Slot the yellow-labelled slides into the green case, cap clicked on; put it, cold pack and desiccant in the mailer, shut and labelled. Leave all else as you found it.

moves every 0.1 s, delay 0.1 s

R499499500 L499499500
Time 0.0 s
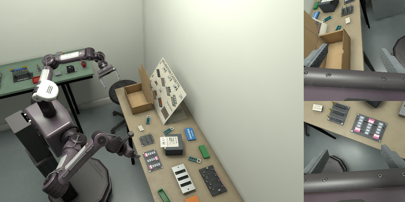C548 R468797422533587537571503429110e387764357 L426796556545555430412540475110e316765580

R499498500 L499498500
R499495499e501495500 L499495499e501496500
R498490499e501490500 L498490499e501491500
R498486500e501486500 L498486500e501486500
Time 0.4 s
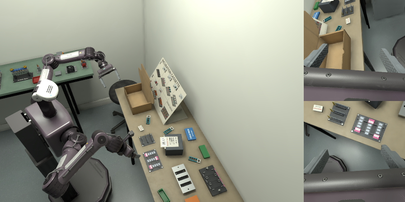C548 R469796422533587537571503429110e387763357 L426795556545555430412540475110e316764580

R498482500e502482500 L498482500e501483500
R499478500e502479500 L499478500e502479500
R499475500e502476501 L499475500e502477499
R499474500e502477501 L499475499e502478499
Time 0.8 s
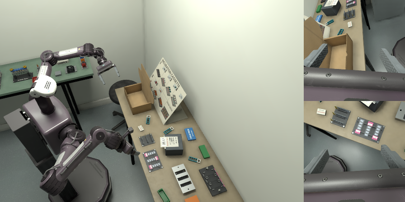C548 R468787422533587537571503429110e387756357 L426786556545555430412540475110e316757580

R499478499e502480500 L499479499e501480500
R499480500e502480500 L499479500e501480500
R498481500e501480500 L498481500e501481500
R498480500e501480500 L498480500e501481500
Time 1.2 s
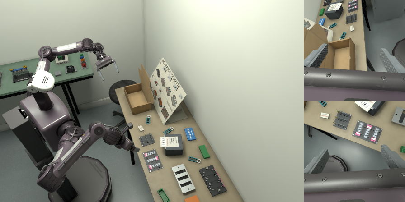C548 R469777422533587537571503429110e387746357 L426776556545555430412540475110e316747580

R498480500e501480500 L498481500e501481500
R499481500e502480500 L499481500e501481500
R499482499e502481500 L499481499e502481500
R499480499e502480500 L499479499e502481500
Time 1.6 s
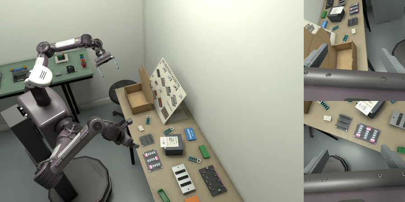C548 R468769422533587537571503429110e387738357 L426768557545555430412540475110e316739580

R499479500e502480500 L499480499e501480500
R498480500e502480500 L498481500e501481500
R498481500e501480500 L498481500e501481500
R498481500e501480500 L498481500e501481500
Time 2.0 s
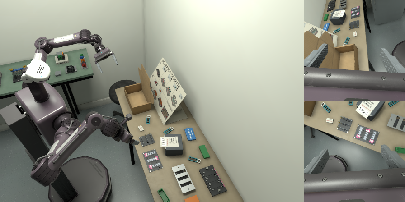C548 R468760422533587537571503429110e387729357 L426759556545555430412540475110e316730580

R499479500e502480500 L498480500e502480500
R499478499e502479500 L499478500e502480500
R499478499e502479500 L499478499e502479500
R498479500e502479500 L499479499e501479500
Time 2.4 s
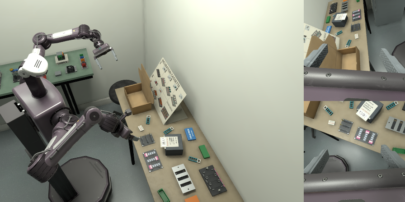C548 R468751422533587537571503429110e387720357 L426750556545555430412540475110e316722580

R498480500e501480500 L498480500e501480500
R498481500e501480500 L498481500e501481500
R499481500e502480500 L498481500e502481500
R499480500e502480500 L499480500e502480500
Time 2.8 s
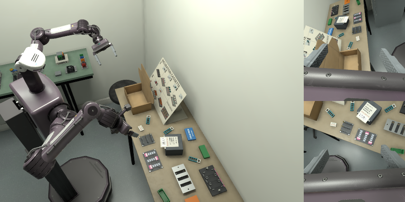C548 R468743422533587537571503429110e387712357 L426742556545555430412540475110e316713580

R499480499e502480500 L499480500e502480500
R498480499e502480500 L498480499e501480500
R498481500e501481500 L498482499e501481501
R498485500e501483499 L498485500e501483501
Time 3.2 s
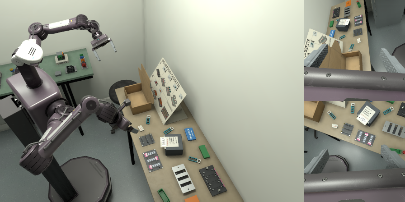C548 R468734422533587537571503429110e387703357 L426733556545555430412540475110e316704580

R498490500e501488499 L498490500e502488501
R499495500 L499495500e502494500
hold
hold
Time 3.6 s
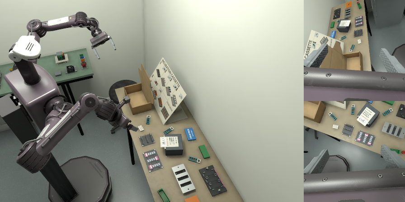C548 R468731422533587537571503429110e387698356 L426730557545555430412540475110e316699580

R498498499
L498498499
hold
B503497496
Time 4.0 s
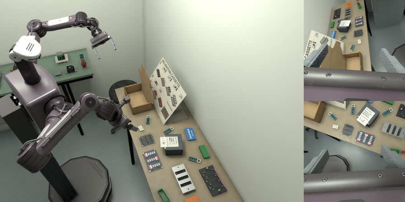C548 R468731422533587537571503429110e387698357 L426730556545555430412540475110e316699580

B510488487
B519477476
B527467465
B533459456
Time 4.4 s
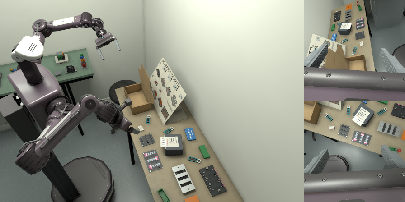C548 R473730415535587535567502426110e390698354 L437730552542555427411541480110e328699580

B536455452
R501500498 B536454452
B533457455
B528463461
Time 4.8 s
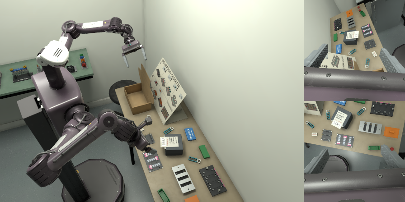C548 R494732391539587530556504417110e399698344 L479731531530555422408540493110e369699577

B522473470
B514483481
hold
hold
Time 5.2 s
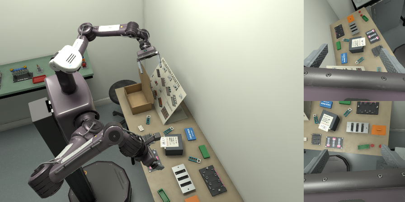C548 R501731376542587527549504413110e403698336 L497730516523556420408540501110e396699571

hold
hold
hold
hold
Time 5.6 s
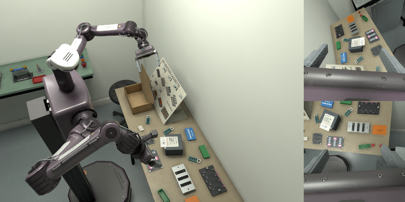C548 R499730378542587526549503413110e403698336 L494730519524555420409540500110e396699571

hold
hold
hold
hold
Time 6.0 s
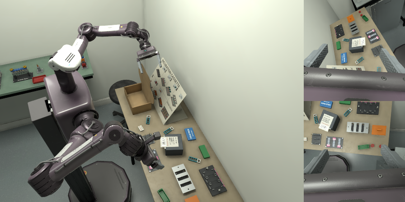C548 R501731377541587527549503413110e404698336 L496730517524555420408540500110e397699570

R505507503500501500500 L491500507499496501497
R515517505500502500497 L485501513498492502492
R523526509500502500500 L478502521498488502500
R527532511500503500495 L472502526497485503487
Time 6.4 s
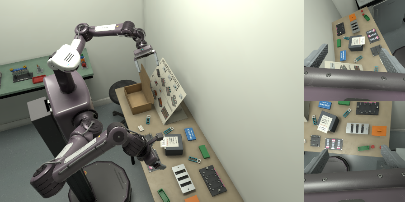C548 R505736378542587526547503412110e407698335 L492731521529554421408538492110e391701573

R528536514499504500500 L468503528497483503500
R527537516499504500500 L468505528497483504495
R524538519499503500500 L469507527497483504500
R522539521500504499497 L472510526497483503495
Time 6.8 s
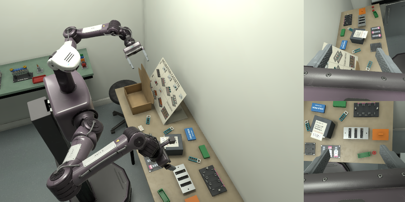C548 R517752385542588523543503410105e421699332 L479733534546553429412533467092e370709577

R520540523500504499500 L473513526496483504500
R516540525499503500500 L473515525496483504496
R513540527499503499500 L475518524497483504500
R510540529499504499496 L476521523497483504496
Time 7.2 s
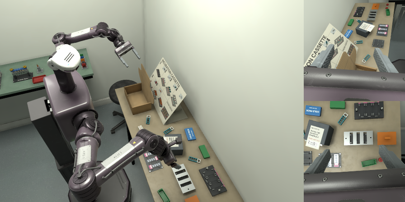C548 R526770395543588520538502408102e438702332 L467739545561552441422526443083e351718574

R505540530499504499500 L476523522497484503500
R502539530499503498500 L477526521497483503497
R498538531499502498500 L478529520497483504500
R495537532499502498497 L479531520497483504497e475516481
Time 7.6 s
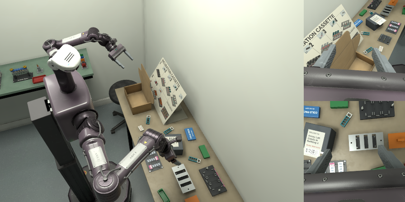C548 R529788409546587517533500406098e455713335 L458750555572553456439519423076e335726567

R492536533499502497500 L480533519497483504500
R489535534499502497497 L481535518497483504497
R485533534500502497500 L481537518497483504500
R482531534500501496500 L481536518497483503497e482507481
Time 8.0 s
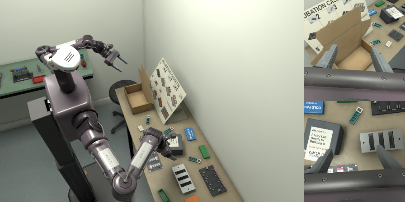C548 R525804424549586514531498405092e469730342 L449765564578556473460511409070e324732558

R478529533500501495500e517534524 L480536518497483503500e485508480
R474527533500501495497e514534525 L480536518497483504497e487506483
R472523533501500494500 L480537518497482504500e489504485
R469520533501500494500 L480537518497482504497e490503486
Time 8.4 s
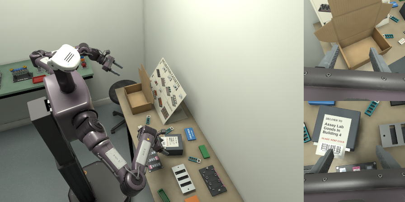C548 R515817439555582513529496404089e476745352 L441782573580560491485505401064e317735550

R465514532502499493500 L481534516497484503500e493503489
R463509531503498493500 L482530515497486503500
R467505525503499494500 L487521510498489502500
R473504518503499495500 L493512505500494501500
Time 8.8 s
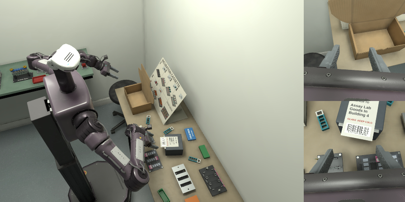C548 R500823453563576516530496405089e479755361 L433796580577563506508500400061e313736544

R476504515503499495500 L496508503500496501500
R473505515503498494500 L497505502
R466507517504497494500 L498501500500499500500
R469506515504497494500
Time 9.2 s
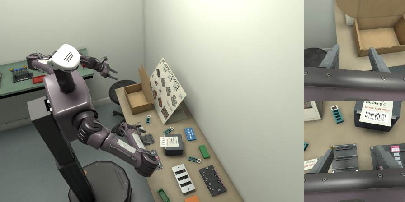C548 R488825461569569521532498405089e490752376 L432799582576564510513500401061e312736544

R476505510503498496500
R485502505502499498500
R494501500501500499500
hold
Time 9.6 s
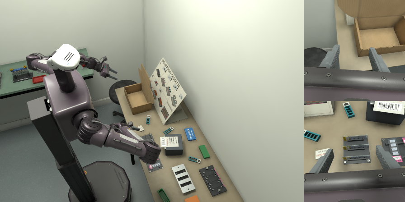C548 R480826466572564526534500406089e494753392 L431800582576564510513500401061e312736543

R500500499
hold
hold
hold
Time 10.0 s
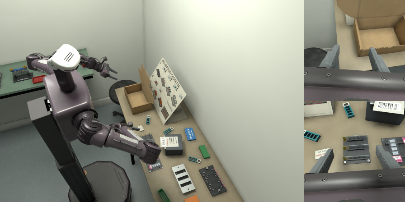C548 R480827466572564526534500406089e494754393 L432799581576564510513500401061e312736543

R499500498 L500498498
hold
L499498498
hold
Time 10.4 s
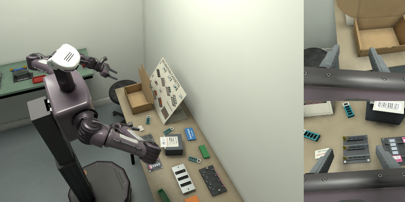C548 R480827466572564526534500406089e494754393 L432799581576564510513500401061e312736543

hold
R503506498
R507512499500500501496
R507517499
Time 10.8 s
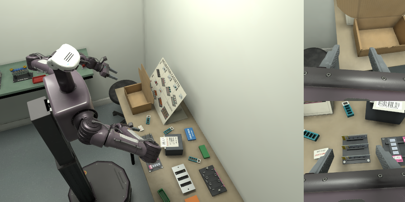C548 R481829465572564526534500406089e494753393 L431799581576564510513500401061e312736543

R503519499
R500516499
R500511499
R500505498
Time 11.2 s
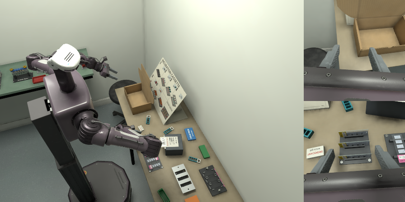C548 R482836466572565526534500406085e495752400 L432799581576564510513500401061e312736543

R499501498
L500499498
R500500499500500500496
hold
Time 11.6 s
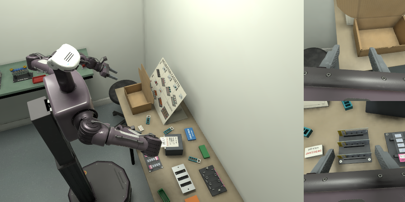C548 R482837466572565526534500406085e495752401 L432799581576564510513500401061e312736543

hold
R499499499500500500496
hold
R499500498501500500496
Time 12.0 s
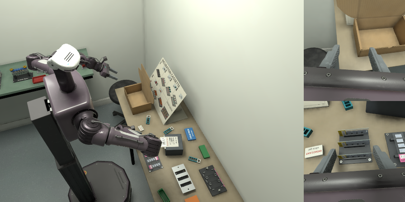C548 R482837466572565525534500406077e495752401 L432799581576564510513500401061e312736543

R500500498
R500500499500500500496
R500500499
hold
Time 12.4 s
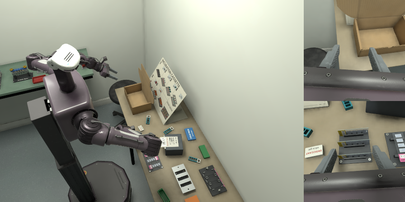C548 R482837466572565526534500406075e496752401 L432799581576564510513500401061e312736543

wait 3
Re502494501
hold
Re503494504
hold
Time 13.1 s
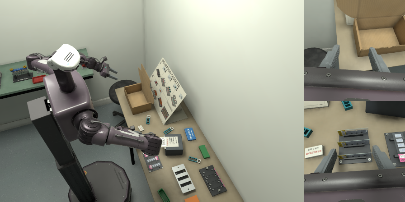C548 R482837466572565526534500406075e496750401 L432799581576564510513500401061e312736543

R499492499
R500480499
R507472495e503487478
R517469491500499500500e505476473
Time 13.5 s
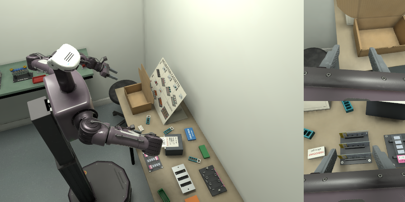C548 R482833466572565526534500406075e497749399 L432799581576564510513500401061e312736543

R529472486500497500500e505463468
R539476483501496499500e504453471
R537482483500497499500e502455481
R528487485500498500500e499463485
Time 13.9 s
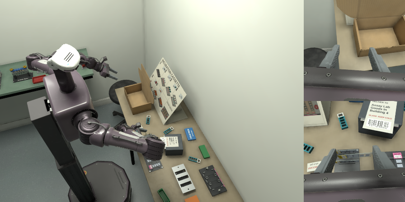C548 R494821461571564529537500407075e499732386 L432799581576564510513500401061e312736543

R523490486500498501500e494474477
R521491487500498500500e485497458 Le501502500
R525489478500497500500e472509437
R531489465501497499500e459509430
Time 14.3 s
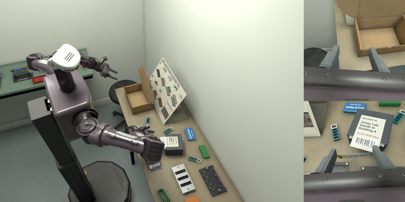C548 R505816455569565531540500409075e496723375 L432799582576564510513500401061e312736543

R527492457501496499500e449508431
R519499451500496499500e441510440
R510504449500497499500
R503509447500498500500
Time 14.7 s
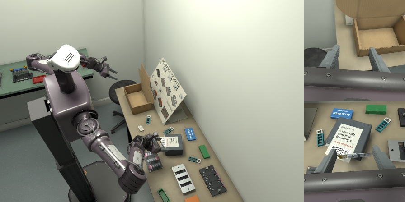C548 R516813438568564535545501411075e474727345 L432799581576564510513500401061e312736543

R500511448500498500500e453493475 Le501500502
R498512447e465484484
R498513445499498500500e473480490 Le501501501
R500511447500498499500e478482493
